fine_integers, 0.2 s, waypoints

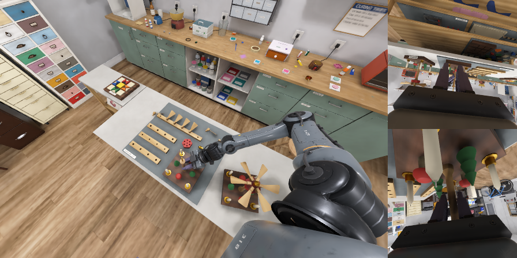R 388 -143 124, 42 68 -61, -85 53 1, 26. L 214 257 140, 19 -74 -64, 97 25 0, 20. Base. Camera 209 -47 864, 37 -35 -86, -69 -72 0
38764,-14325,12416,-11053,19962,5534,2554,21419,25667,13970,14507,18704,-6788,2037,0,0,0

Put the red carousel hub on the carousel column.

38215,-15185,13616,-11051,19966,5539,2554,21434,25688,13990,14507,18704,-6788,2037,0,-2,-3
